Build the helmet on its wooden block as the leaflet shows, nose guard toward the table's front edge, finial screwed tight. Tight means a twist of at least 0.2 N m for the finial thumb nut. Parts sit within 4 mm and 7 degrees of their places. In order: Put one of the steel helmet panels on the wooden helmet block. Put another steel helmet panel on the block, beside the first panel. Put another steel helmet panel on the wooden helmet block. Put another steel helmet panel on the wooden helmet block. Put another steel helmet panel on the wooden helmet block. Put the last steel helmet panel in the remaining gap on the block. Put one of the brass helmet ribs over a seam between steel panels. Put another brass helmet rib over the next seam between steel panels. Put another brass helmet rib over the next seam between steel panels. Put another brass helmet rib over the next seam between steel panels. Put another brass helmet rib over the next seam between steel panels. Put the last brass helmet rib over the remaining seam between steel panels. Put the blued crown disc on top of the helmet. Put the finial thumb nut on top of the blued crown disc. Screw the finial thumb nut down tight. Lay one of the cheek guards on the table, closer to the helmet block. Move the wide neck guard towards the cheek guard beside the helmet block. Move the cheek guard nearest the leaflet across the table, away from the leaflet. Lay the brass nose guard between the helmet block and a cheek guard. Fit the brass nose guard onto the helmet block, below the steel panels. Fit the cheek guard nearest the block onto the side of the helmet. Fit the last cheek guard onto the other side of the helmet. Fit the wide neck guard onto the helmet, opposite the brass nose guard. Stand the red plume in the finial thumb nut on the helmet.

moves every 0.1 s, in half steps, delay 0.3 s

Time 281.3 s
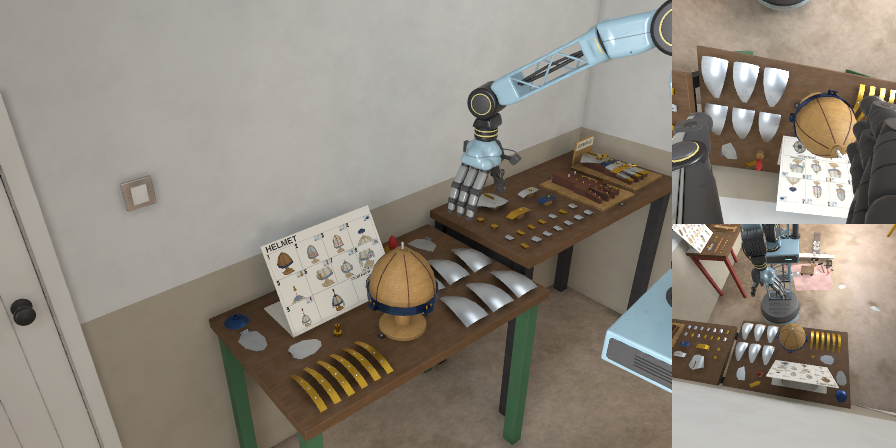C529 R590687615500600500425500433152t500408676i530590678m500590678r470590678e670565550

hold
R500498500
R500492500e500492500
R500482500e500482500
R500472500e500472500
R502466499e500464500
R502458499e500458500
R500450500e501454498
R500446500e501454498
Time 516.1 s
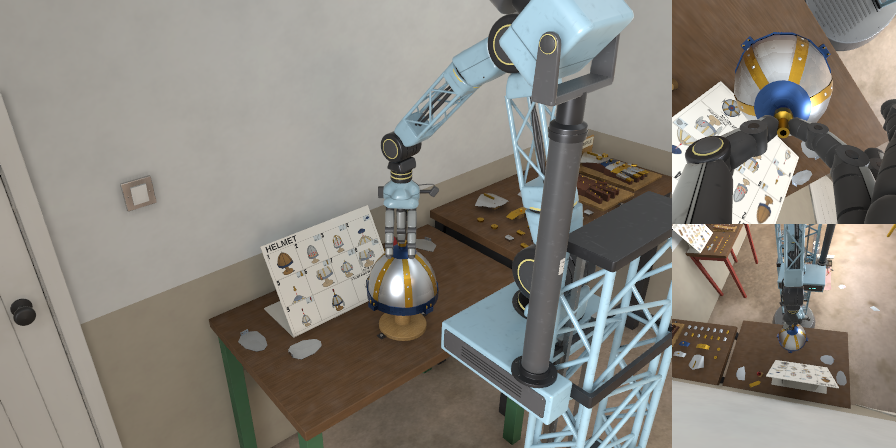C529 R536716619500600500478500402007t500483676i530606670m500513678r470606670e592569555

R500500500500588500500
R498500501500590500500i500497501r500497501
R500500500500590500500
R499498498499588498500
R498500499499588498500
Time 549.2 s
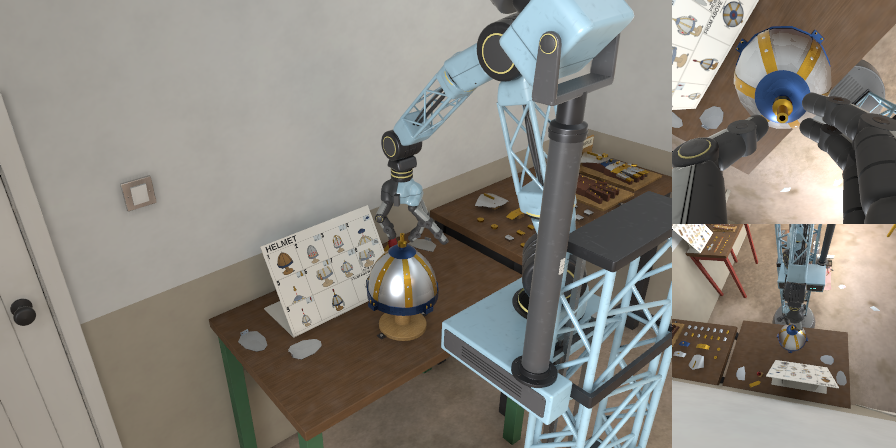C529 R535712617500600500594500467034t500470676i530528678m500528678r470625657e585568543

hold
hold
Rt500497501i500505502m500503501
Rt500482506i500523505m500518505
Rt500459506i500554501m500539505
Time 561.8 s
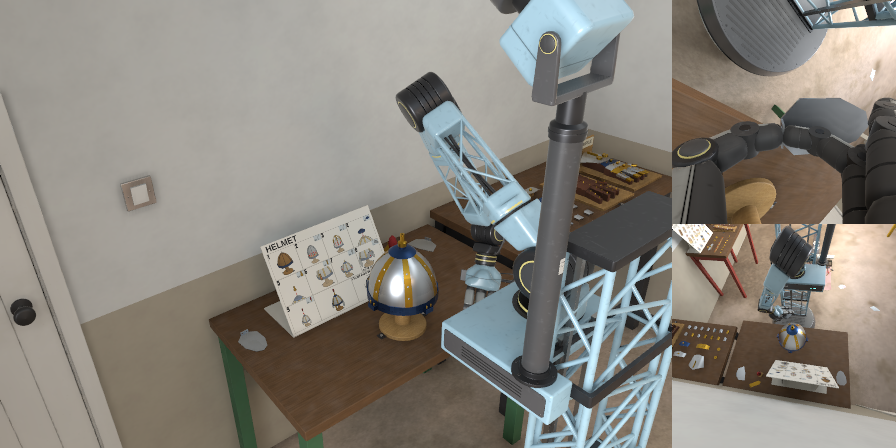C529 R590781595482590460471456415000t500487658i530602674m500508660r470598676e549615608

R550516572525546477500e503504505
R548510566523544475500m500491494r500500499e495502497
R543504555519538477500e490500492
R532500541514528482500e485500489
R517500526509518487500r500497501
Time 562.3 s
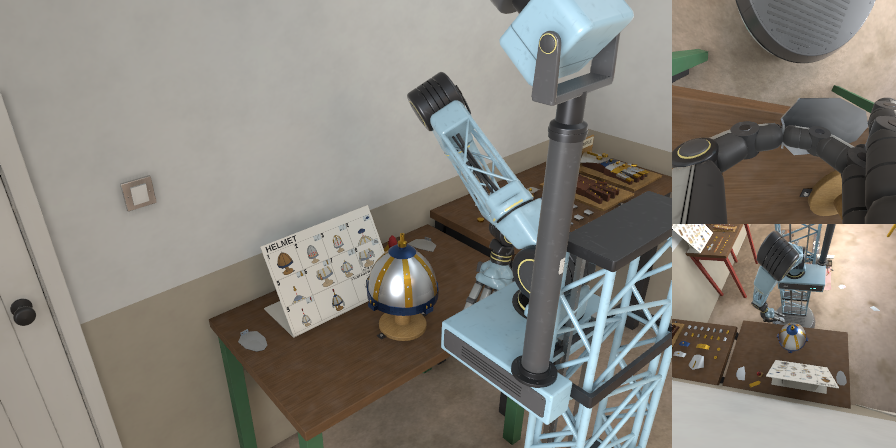C529 R603787614485598487432480430000t500487658i530602674m500508660r470598676e557618616

R507500513504510493500
hold
hold
hold
hold
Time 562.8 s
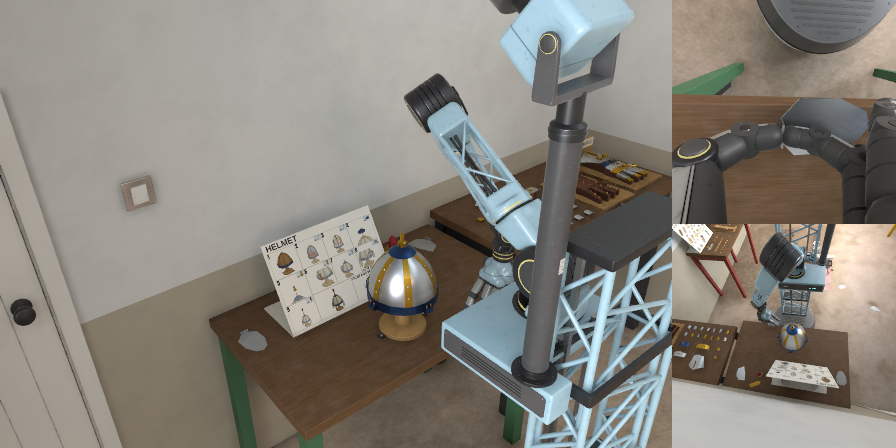C529 R609787622495600497418494444000t500487658i530602674m500508659r470595676e555619615

R500518500
R500536500
R500542500
R498534499
R499528498
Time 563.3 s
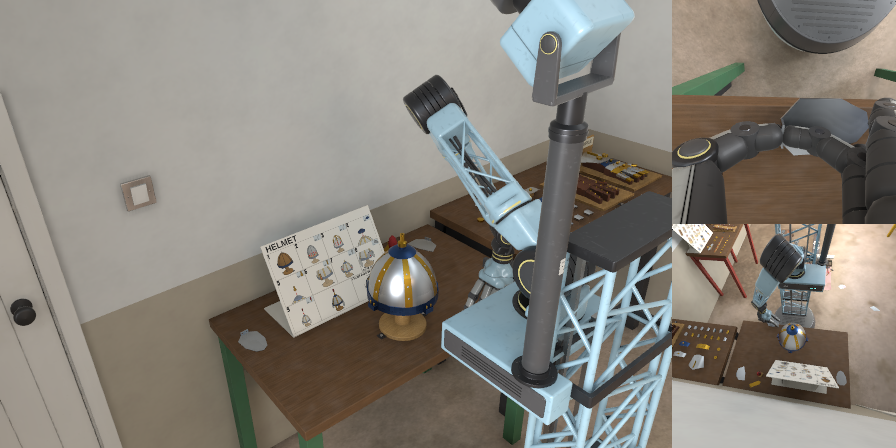C529 R609790622496600497418495444000t500487658i530602674m500508659r470595676e554620615

R500522500
R500512500
R500508500
hold
hold
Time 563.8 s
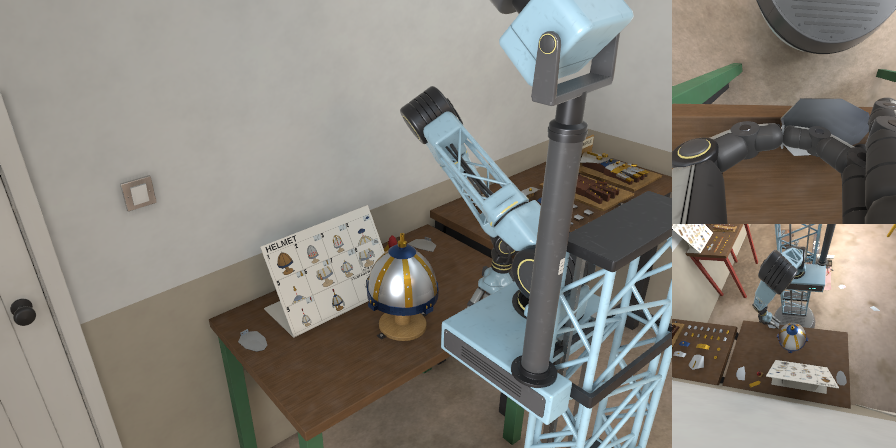C529 R609797622495600496418493443000t500487657i530602674m500508659r470596675e553628621

Rt500504498i500504497m500493496r500498501
Rt500501500i500502499m500498499r500499500
Rt500499500i500501500m500501500r500500501
Rr500500501
Rt500499500r500499500
Rt500499499i500499500m500501499r500499500
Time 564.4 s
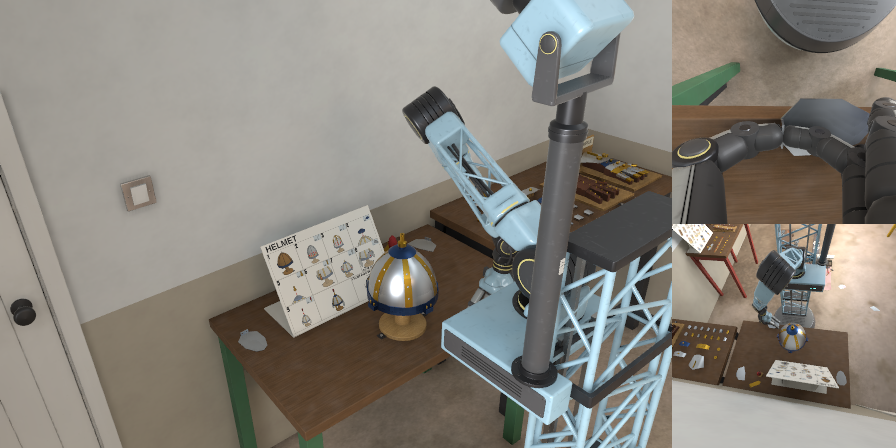C529 R609797622493600496418492444000t500487658i530602674m500508660r470597675e555629622

Rt500496500i500504498m500504500r500504498
Rt500492500i500510493m500509500r500511494
Rt500491500i500515490m500509501r500515491
Rt500495500i500512491r500521486
Ri500512491r500516489
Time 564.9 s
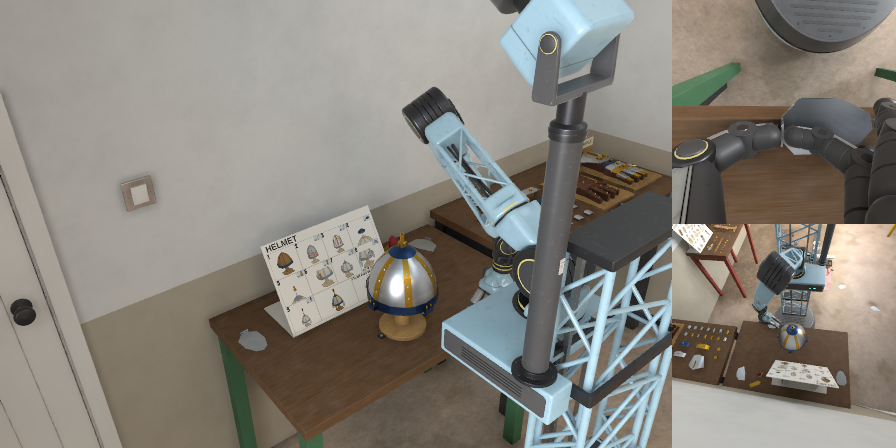C529 R609798622494600496418493444004t500484658i530604673m500511659r470601673e555629622

Ri500506495r500511492
Ri500505496m500501500
R500500500i500505496e513492503
Ri500504496r500502498e536480509
Ri500504496r500502498e553472511
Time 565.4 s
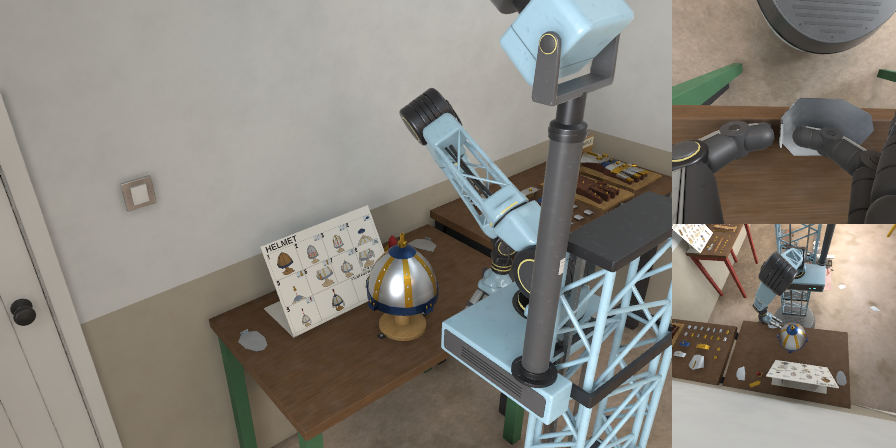C529 R609798622495600497418494443018t500478658i530620662m500519660r470623658e553630621

Ri500504496e557472512
Ri500503497e556472510
Rr500503497e554476511
Re554478511
Ri500503497e554480509
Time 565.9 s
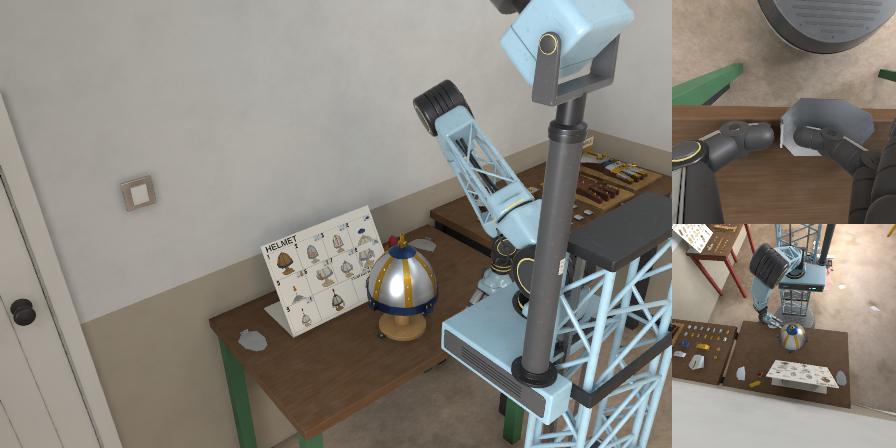C529 R609798622496600497418495443019t500478658i530621661m500520660r470623659e562625623

Re554480509
Ri500503497e553482507
R500498500i500503497e552484507
Ri500503497e551486505
Ri500503497e549486506
